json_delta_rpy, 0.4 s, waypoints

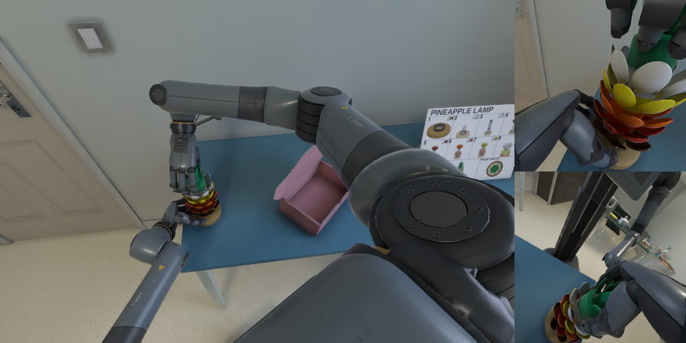R 555 -136 189, 2 1 -100, -79 62 -1, 60, tips 17 9 123, 27 85 125, 6 85 125, -16 85 121. L 557 -105 28, -1 -72 -69, -100 -4 5, 43, tips 18 -5 123, 27 -84 125, 6 -44 73, -13 -41 65. Base. Head -35 50. Camera 109 -43 719, 53 -37 -76, -57 -82 0

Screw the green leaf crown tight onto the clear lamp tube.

{"right": {"position": {"x": 2.3, "y": -2.2, "z": -6.2}, "rotation": {"roll": -0.5, "pitch": 0.3, "yaw": 0.0}, "grip": 0.43, "thumb": {"thumb_x": 0.0, "thumb_y": 12.0, "thumb_z": 0.0}, "index": {"index_x": -1.0, "index_y": -11.0, "index_z": 0.0}, "middle": {"middle_x": 0.0, "middle_y": -11.0, "middle_z": 0.0}, "ring": {"ring_x": 1.0, "ring_y": -11.0, "ring_z": 0.0}}, "left": {"position": {"x": -2.3, "y": 2.3, "z": -17.1}, "rotation": {"roll": 1.5, "pitch": 2.1, "yaw": 0.2}, "thumb": {"thumb_x": -1.2, "thumb_y": -1.3, "thumb_z": 0.2}, "index": {"index_x": -0.1, "index_y": 0.7, "index_z": 0.3}, "middle": {"middle_x": 0.0, "middle_y": 0.0, "middle_z": 0.1}, "ring": {"ring_x": -0.1, "ring_y": 0.0, "ring_z": -0.8}}, "head": {"pan": 0.2, "tilt": 0.0}}
